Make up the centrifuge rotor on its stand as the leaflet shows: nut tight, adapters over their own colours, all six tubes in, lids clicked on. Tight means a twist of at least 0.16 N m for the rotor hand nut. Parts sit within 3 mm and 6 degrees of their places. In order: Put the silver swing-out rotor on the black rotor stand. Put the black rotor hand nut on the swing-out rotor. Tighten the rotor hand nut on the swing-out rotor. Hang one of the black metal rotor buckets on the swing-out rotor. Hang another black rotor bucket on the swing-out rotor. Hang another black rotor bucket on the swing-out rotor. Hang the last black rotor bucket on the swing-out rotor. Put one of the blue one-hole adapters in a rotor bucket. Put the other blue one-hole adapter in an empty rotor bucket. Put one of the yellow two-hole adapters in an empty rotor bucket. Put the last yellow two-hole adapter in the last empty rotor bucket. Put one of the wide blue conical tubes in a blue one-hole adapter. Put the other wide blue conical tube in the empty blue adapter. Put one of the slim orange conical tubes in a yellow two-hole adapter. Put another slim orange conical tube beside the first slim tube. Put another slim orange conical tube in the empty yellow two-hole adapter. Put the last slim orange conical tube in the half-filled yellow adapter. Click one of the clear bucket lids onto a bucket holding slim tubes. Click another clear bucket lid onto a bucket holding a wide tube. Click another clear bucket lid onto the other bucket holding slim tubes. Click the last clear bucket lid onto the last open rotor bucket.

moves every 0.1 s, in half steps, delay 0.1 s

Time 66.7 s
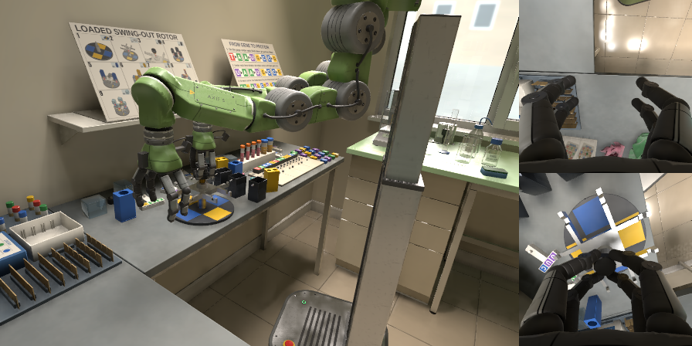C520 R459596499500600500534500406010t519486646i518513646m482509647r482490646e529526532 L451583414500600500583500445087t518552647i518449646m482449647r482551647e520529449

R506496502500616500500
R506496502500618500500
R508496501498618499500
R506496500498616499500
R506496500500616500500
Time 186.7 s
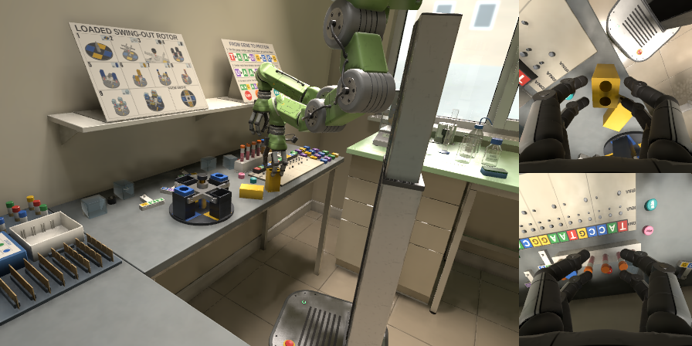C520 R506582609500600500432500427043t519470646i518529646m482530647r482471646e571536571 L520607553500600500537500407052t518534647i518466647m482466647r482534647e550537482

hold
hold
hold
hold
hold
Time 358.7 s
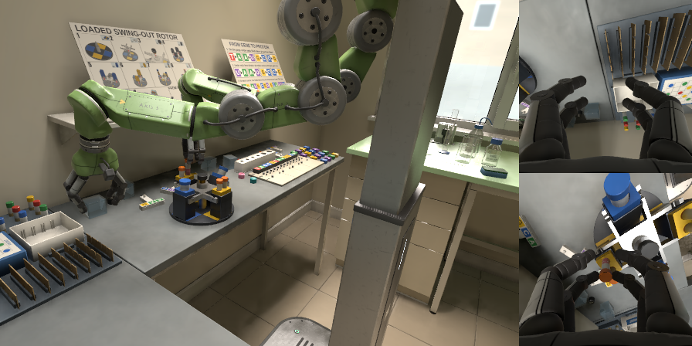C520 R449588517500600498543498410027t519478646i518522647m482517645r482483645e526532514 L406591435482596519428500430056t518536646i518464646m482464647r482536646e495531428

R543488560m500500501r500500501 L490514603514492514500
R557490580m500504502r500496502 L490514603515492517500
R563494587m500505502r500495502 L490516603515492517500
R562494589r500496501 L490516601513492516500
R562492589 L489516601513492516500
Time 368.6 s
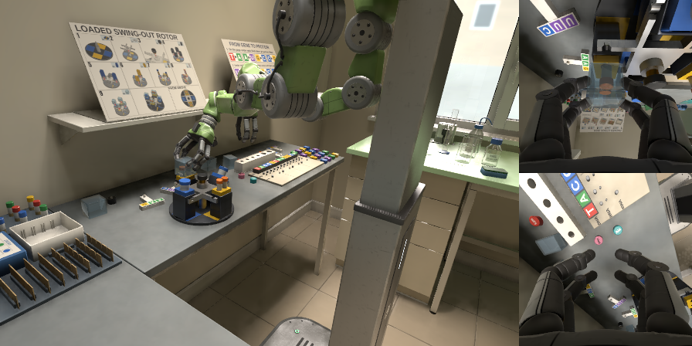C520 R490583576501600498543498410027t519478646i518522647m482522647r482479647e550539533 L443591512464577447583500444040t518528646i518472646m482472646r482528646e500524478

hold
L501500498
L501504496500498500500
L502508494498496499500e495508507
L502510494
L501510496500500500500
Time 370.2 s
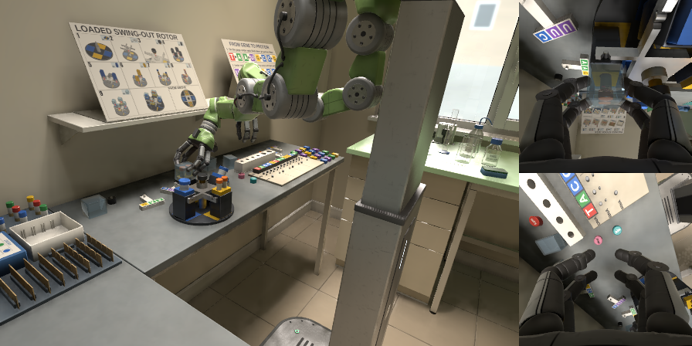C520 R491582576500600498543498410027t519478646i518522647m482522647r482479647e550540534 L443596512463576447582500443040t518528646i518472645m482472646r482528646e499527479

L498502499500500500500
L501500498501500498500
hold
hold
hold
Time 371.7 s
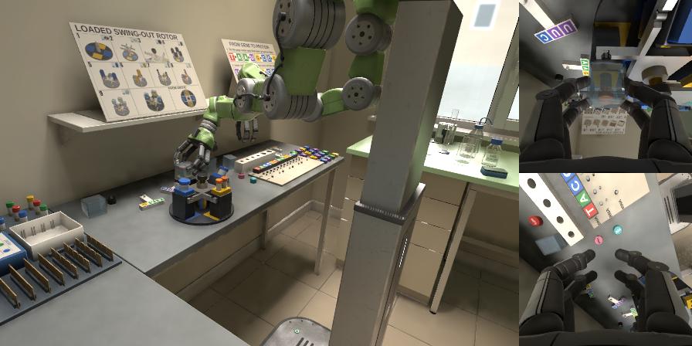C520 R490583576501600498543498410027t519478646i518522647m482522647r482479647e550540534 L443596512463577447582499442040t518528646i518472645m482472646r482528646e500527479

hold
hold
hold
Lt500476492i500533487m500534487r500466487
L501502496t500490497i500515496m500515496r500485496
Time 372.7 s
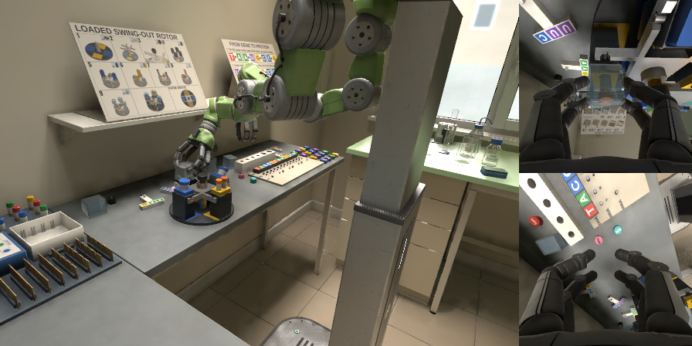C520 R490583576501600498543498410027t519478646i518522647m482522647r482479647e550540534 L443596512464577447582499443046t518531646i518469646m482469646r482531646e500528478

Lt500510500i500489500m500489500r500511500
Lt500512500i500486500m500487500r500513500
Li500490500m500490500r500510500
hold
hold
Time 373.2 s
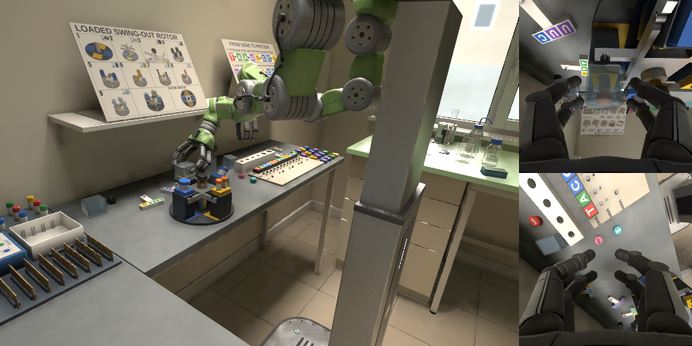C520 R490583576501600498543498410027t519478646i518522647m482522647r482479647e550540534 L443597512464577447582499443071t518543646i518457646m482457647r482543646e500528478

hold
hold
Re497498501 Le498510499
hold
hold
Re497498501 L501486496e500504500
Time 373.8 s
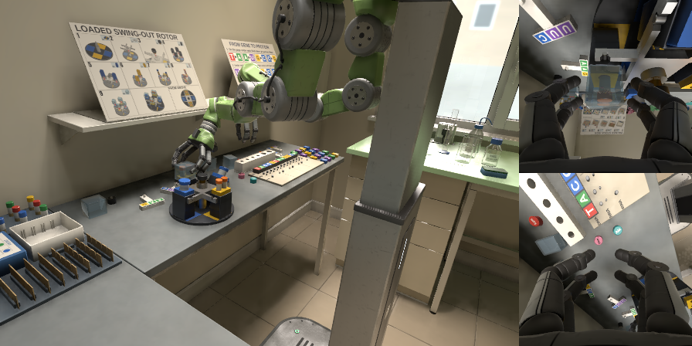C520 R490583576501600498543498410027t519478646i518522647m482522647r482479647e550540533 L443597512464577447582499443071t518544646i518456646m482456646r482544646e500529478

L501472496e501498496
L500450496500502500500e503490493
L496430494500508500500
L481440484503518499500
L462468470503528499500
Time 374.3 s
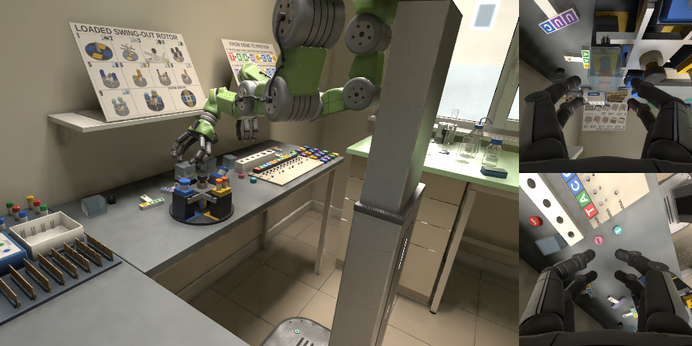C520 R490583576501600498543498410027t519478646i518522647m482522647r482479647e550539533 L442585511461577449579499439071t518544646i518456646m482456646r482544646e502528473

L447496460501536496500
L438512454501544496500
L436520454503548497500
L440520455503548497500
L444518457503550497500
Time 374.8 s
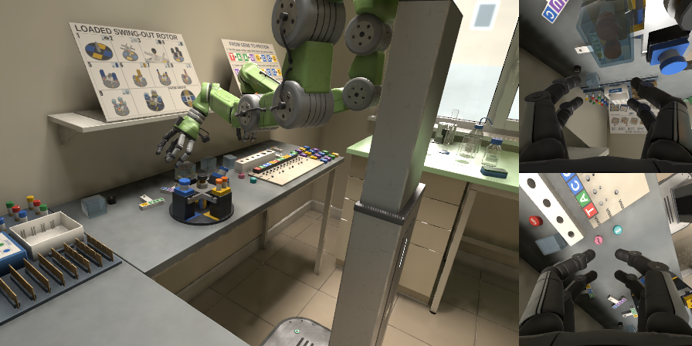C520 R490583576501600498543498410027t519478646i518522647m482522647r482479647e550539533 L426586501449580468551499414071t518544646i518456646m482456646r482544646e504538457

L445518459501550496500
L445518459501550496500
L443518458501550496500
L443520458501550496500
L443520458500550496500
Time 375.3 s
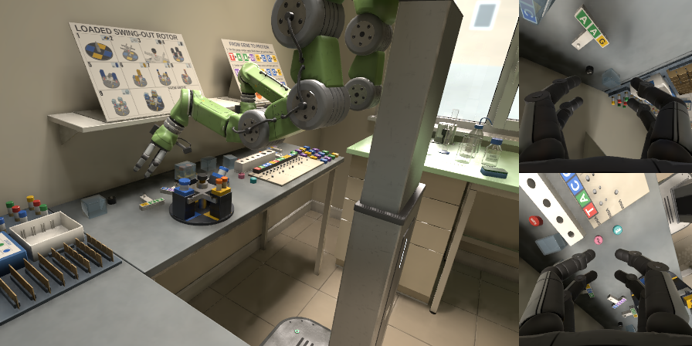C520 R490583576501600498543498410027t519478646i518522647m482522647r482479647e550539533 L411591491444583495508499400071t518544646i518456646m482456646r482544646e505543445

L441520460500550496500
L439520459500552496500
L436522456500552496500
L433524452500552496500
L436528456499546497500
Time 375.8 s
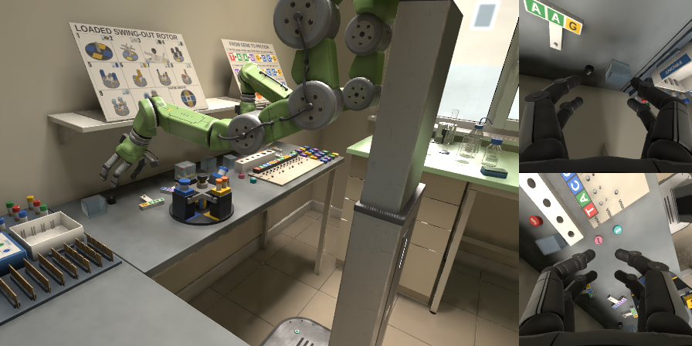C520 R490583576501600498543498410027t519478646i518522647m482522647r482479647e550539533 L393597481452585520461500408071t518544646i518456646m482456646r482544646e494543441

L444530461497540497500
L463528473496528499500
L485520488498516499500
L501512498500508500500
hold
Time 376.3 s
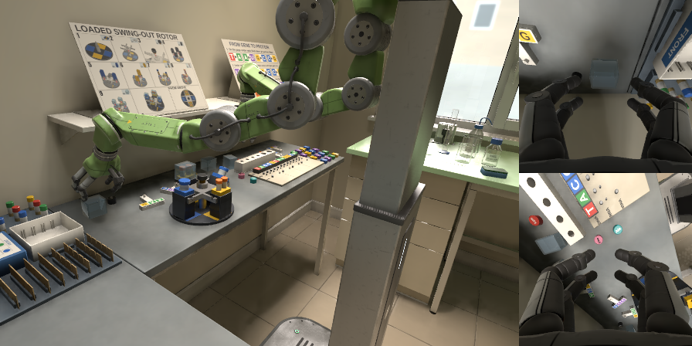C520 R490583576501600498543498410027t519478646i518522647m482522647r482479647e550539533 L383604474461587531438500422071t518544646i518456646m482456646r482544646e483541439

hold
L503498499
hold
hold
hold
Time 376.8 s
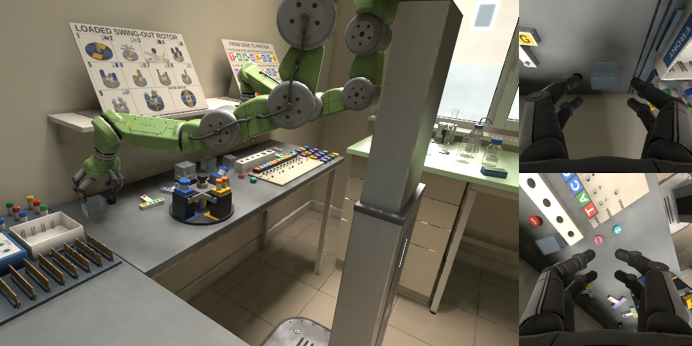C520 R490583576501600498543498410027t519478646i518522647m482522647r482479647e550539533 L383605474461587531437500422071t518544646i518456646m482456646r482544646e483541439

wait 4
L502498501
hold
hold
L500508504e492486503
L494518509
L485534516499498502500
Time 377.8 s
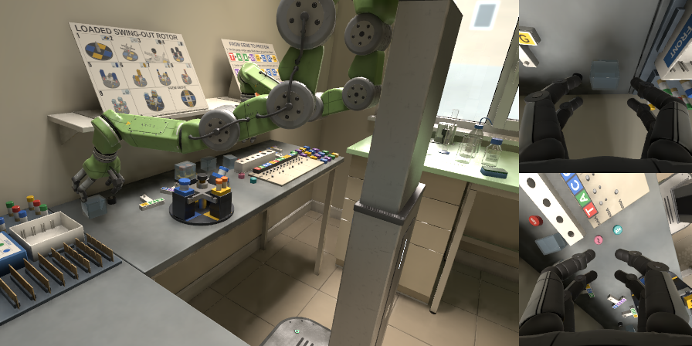C520 R490582576501600498543498410027t519478646i518522647m482522647r482479647e550539533 L383606475461587531437500422071t518544646i518456646m482456646r482544646e481539440

L481550521
L479550522
L480544518
L487530510
L496516505
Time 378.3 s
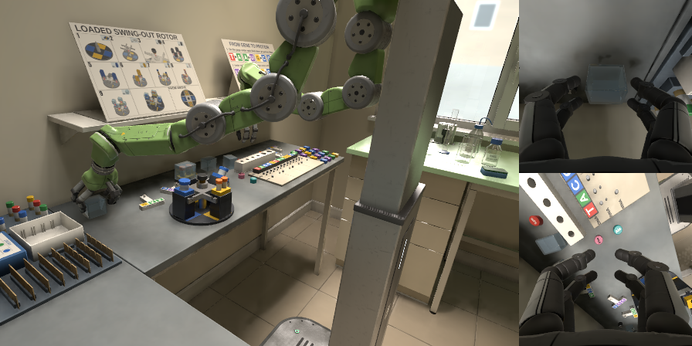C520 R490583576501600498543498410027t519478646i518522647m482522647r482479647e550539533 L377618480461587530438499421071t518544646i518456646m482456646r482544646e472538443

L501506503
hold
hold
hold
hold
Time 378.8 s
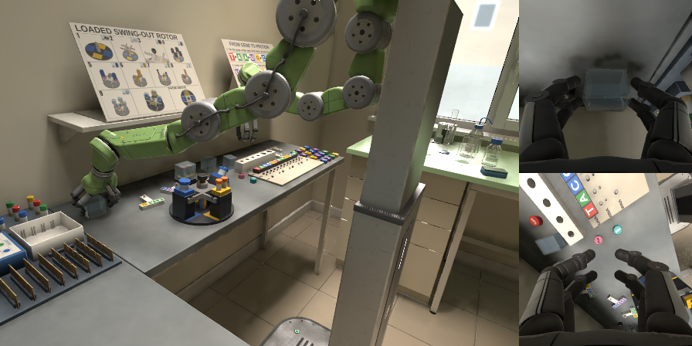C520 R490583576501600498543498410027t519478646i518522647m482522647r482479647e550539533 L376620480460587530438499421071t518544646i518456646m482456646r482544646e472538443

Lt500494500i500506500m500506500r500494500
Lt500488500i500512500m500511500r500489500
Lt500495500i500507500m500506500r500494500
Lt500487498i500520497m500520497r500480497
Lt500477494i500533490m500533490r500467490
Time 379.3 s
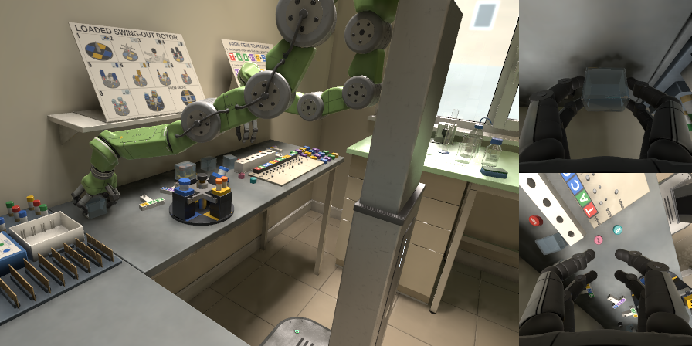C520 R490583576501600498543498410027t519478646i518522647m482522647r482479647e550539533 L376620480460587530438499421055t518536646i518464646m482465646r482536646e472538443

Lt500470491i500541485m500540485r500459485
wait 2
Lt500473491i500539486m500538486r500462486
Lt500474492i500538487m500537487r500463487
hold
Li500537487m500536487r500464487
L503488499500502500500
L503474499500504500500
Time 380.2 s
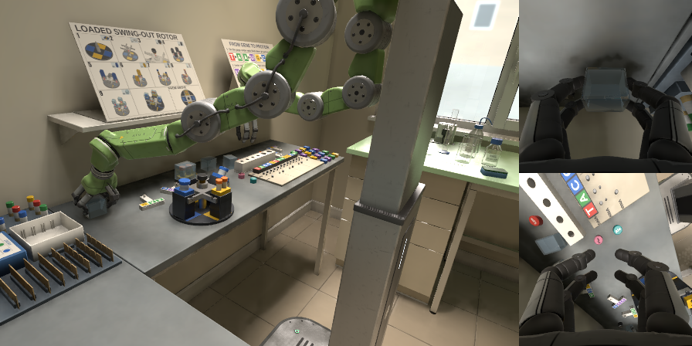C520 R490583576501600498543498410027t519478646i518522647m482522647r482479647e550539533 L376619480461587531438499422052t518534646i518466646m482466646r482534646e472538443

L512452492500514500500
L527430480500528500500
L544418474502540501500
L563420477503548499500
L575432484501552498500
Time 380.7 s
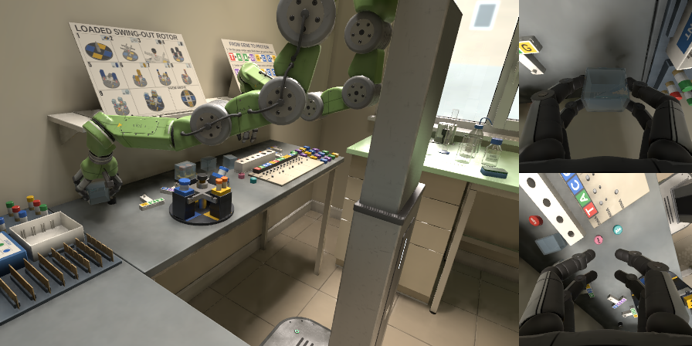C520 R490583576501600498543498410027t519478646i518522647m482522647r482479647e550539533 L385602476470586541419500441052t518534646i518466646m482466646r482534646e480538438

L582444493500556500500
L585454503500558500500
L585460507499558497500
L586464510499556497500
L588466511501556498500
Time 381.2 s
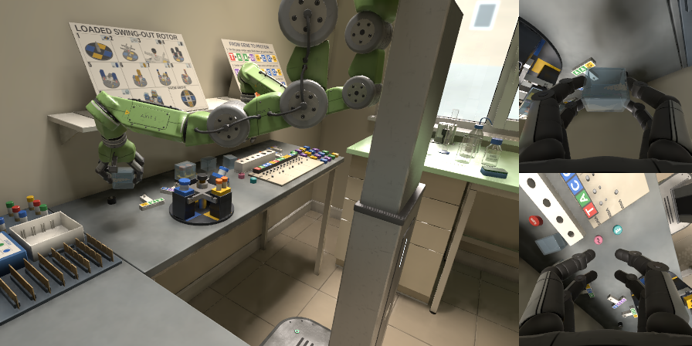C520 R490583576501600498543498410027t519478646i518522647m482522647r482479647e550539533 L408590477493587549401499488052t518534646i518466646m482466646r482534646e489537435

L590466512501556498500
L594464511501558498500
L597466514501556498500
L597468514501554496500
L591472514500546496500t500475493i500536488m500535488r500465488
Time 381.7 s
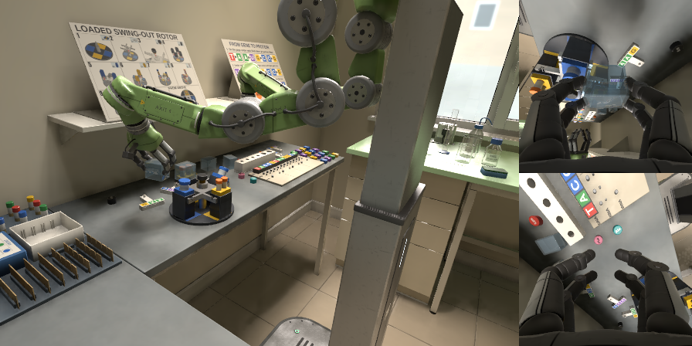C520 R490583576501600498543498410027t519478646i518522647m482522647r482479647e550539533 L433581480518587546407499537052t518534646i518466646m482466646r482534646e498534436

L579482512499538497500
L559494508501528498500
L535508503501516498500
L514512501501508498500
L504506500501504498500
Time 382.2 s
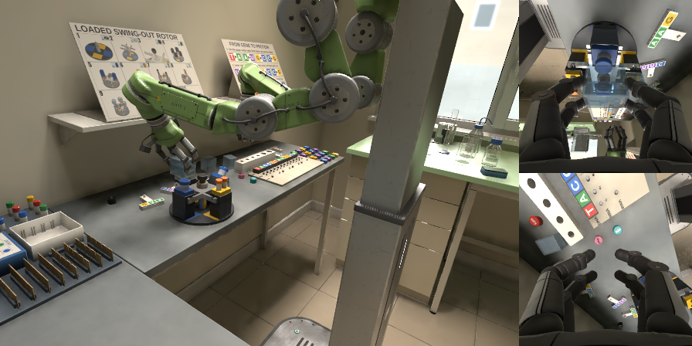C520 R490583576501600498543498410027t519478646i518522647m482522647r482479647e550539533 L446581482528587541417500556052t518534646i518466646m482466646r482534646e503533436

L503500499
hold
hold
hold
hold
hold
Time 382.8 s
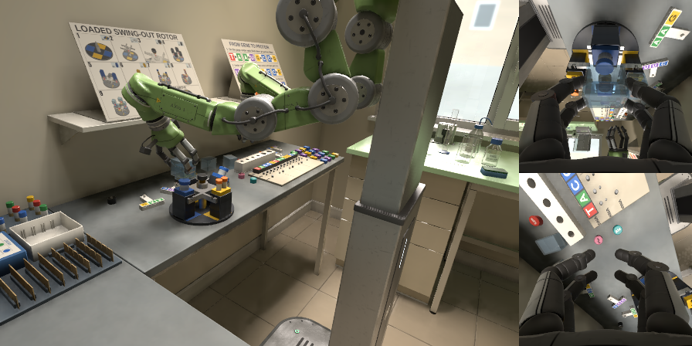C520 R490583576501600498543498410027t519478646i518522647m482522647r482479647e550539533 L447581482529587541418500557052t518534646i518466646m482466646r482534646e503533436

hold
hold
L500500500
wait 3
L503510497
L505524498502498501500
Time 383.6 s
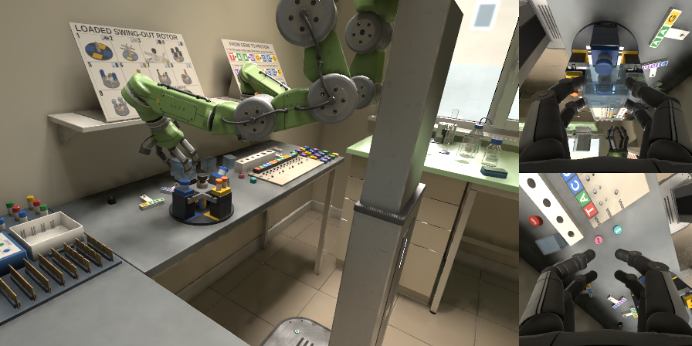C520 R490583576501600498543498410027t519478646i518522647m482522647r482479647e550539533 L446581482529587541418500557052t518534646i518466646m482466646r482534646e503533436

L505536498
L503544497
L503536499
L502526501
L502510501
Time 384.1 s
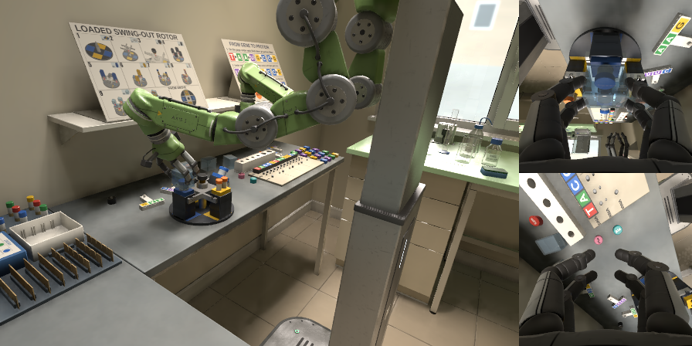C520 R490583576501600498543498410027t519478646i518522647m482522647r482479647e550539533 L447591482528586542417500556052t518534646i518466646m482466646r482534646e504538436

hold
L503498499
hold
hold
hold
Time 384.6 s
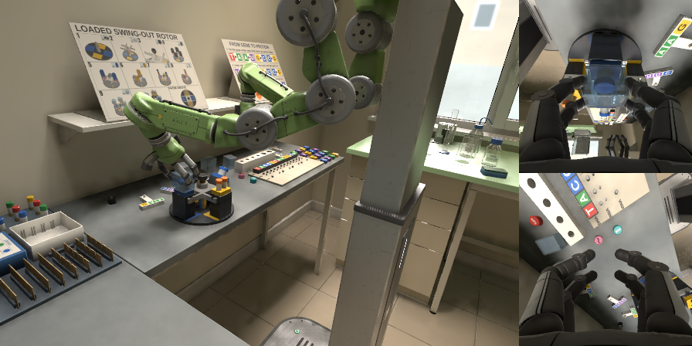C520 R490583576501600498543498410027t519478646i518522647m482522647r482479647e550539533 L447592482528586542417500556052t518534646i518466646m482466646r482534646e504538436

hold
L503502499
L503506497500502500500
L503510497
L503512497
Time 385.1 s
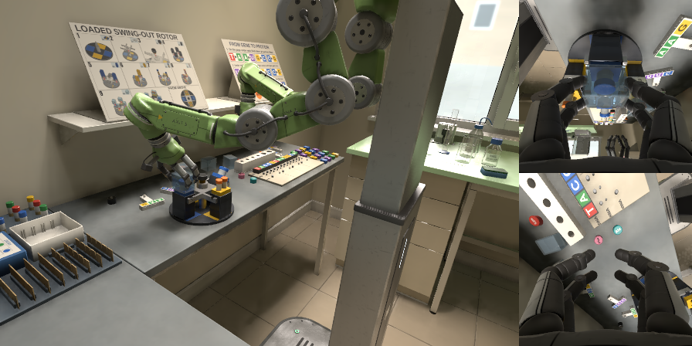C520 R490583576501600498543498410027t519478646i518522647m482522647r482479647e550539533 L447593482528586542418499557052t518534646i518466646m482466646r482534646e504539436

L503512499
L500508500
L500510500
L503510499
L503514499
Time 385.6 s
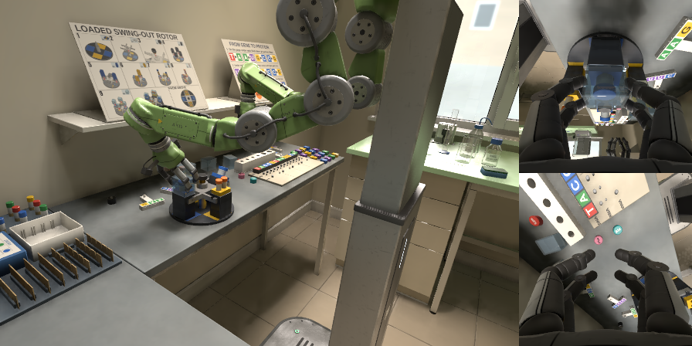C520 R490583576501600498543498410027t519478646i518522647m482522647r482479647e550539533 L447595482529586542418499557052t518534646i518466646m482466646r482534646e504540436

L503518499
L503524499
L503528499t501476493
L503532499
L498502499500500500500
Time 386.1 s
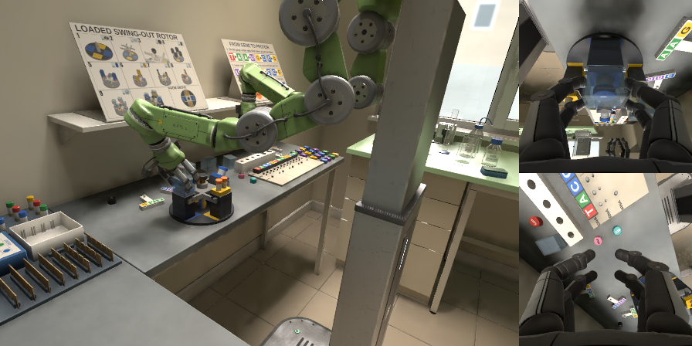C520 R491582576500600498543498410027t519478646i518522647m482522647r482479647e550539534 L447596482528586542418499557052t518533646i518465646m482465646r482534646e503540436

hold
L498504499500500500500
R501498498
hold
hold
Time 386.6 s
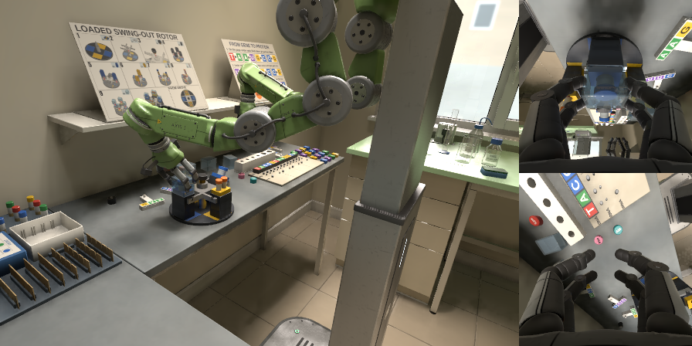C520 R490583576501600498543498410027t519478646i518522647m482522647r482479647e550539533 L446596482529586542418499557052t518533646i518465646m482465646r482534646e503540436

hold
hold
L506502496
L508500495
Lt500475493m500536488r500464488
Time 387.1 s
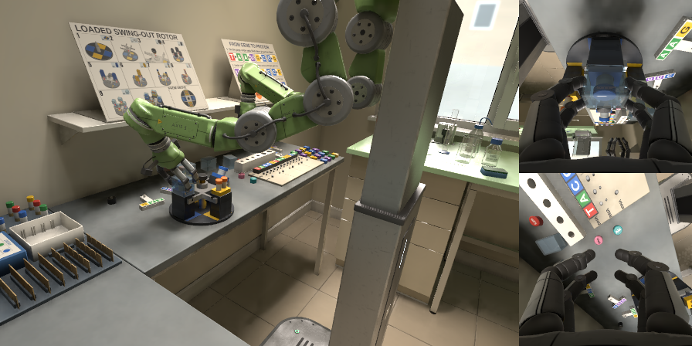C520 R490583576501600498543498410027t519478646i518522647m482522647r482479647e550539533 L447596482528586542418499557052t518534646i518465646m482466646r482534646e504540436

hold
hold
hold
R499506508499508502500t500494500i500506500m500506500r500494500 L503500497t500487497i500520496m500519496r500481496
R493514519498520506500t500489500i500511500m500512500r500488500 Lt501500500i500501500m500501500r500499500
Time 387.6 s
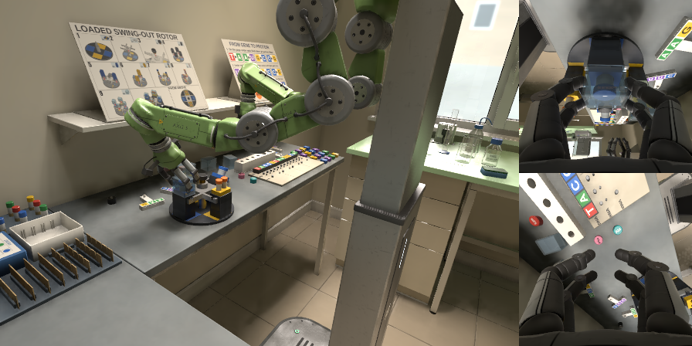C520 R490583576500600498542498409028t519478646i518522647m482522647r482478647e550539534 L447596481528586542418499557052t518534646i518465646m482466646r482534646e504540435

R487522534497534512500t500487500i500513500m500513500r500486500 Lt500501500i500499500m500499500r500501500
R483528543498548516500 Lt500501500i500498500m500498500r500501500
R485530544499556519500 Lt500501500i500498500m500498500r500501500
R486530542500558522500 L503498499t500502500i500498500m500498500r500501500
R485528539502558522500m500501500 L503490499t500509500i500492500m500492500r500508500
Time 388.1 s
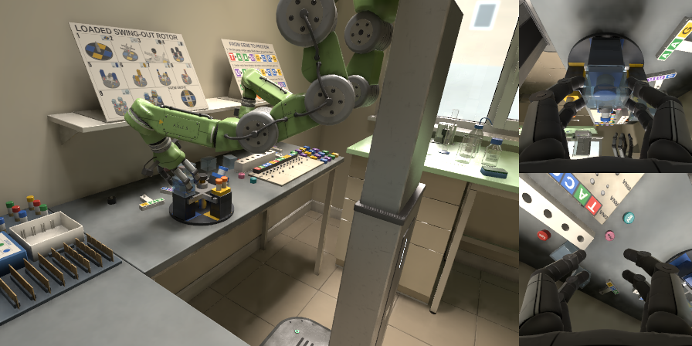C520 R486590586487599498504499400054t519465646i518535647m482535647r482464647e551542538 L447596481528586542418499557058t518537646i518463646m482463646r482537646e504540435

R485526537505556521500i500501500 L503480499t500511500i500491500m500491500r500512500
R485526537505556519500 L501474498t500508500r500510500
R485528537508556518500 L500472500r500504500
R485528537511556517500 L502472501m500498500
R484528537511554515500 L501472498m500499501
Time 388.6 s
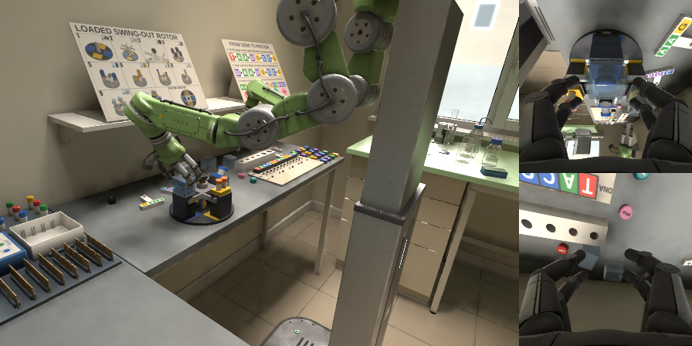C520 R481598597473595513454499411055t519464646i518536647m482535647r482464647e554547536 L447590481528586542418499557077t518547646i518454646m482454646r482547646e505537435

R484526535512546513500 L501472498
R486522531511538511500 L498472495
R489518523508528507500 L491480484
R492510516507518505500 L484492470
R498504506 L473502455
